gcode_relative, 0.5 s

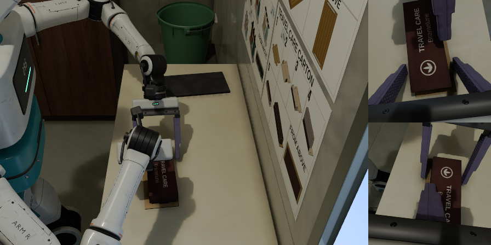R 400 -38 61, 4 58 -81, 100 -6 0, 0. L 440 14 23, -4 -54 -84, -100 7 0, 100. Base. Camera 356 -806 853, 14 75 -65, 98 -18 1

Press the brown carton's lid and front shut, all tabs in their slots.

T1 G91 G1 X-1.1 Y-12.0 Z27.1 A0.0 B0.0 C0.0 S40.0
T2 G91 G1 X-1.1 Y2.0 Z32.0 A0.0 B-0.3 C0.0 S110.3
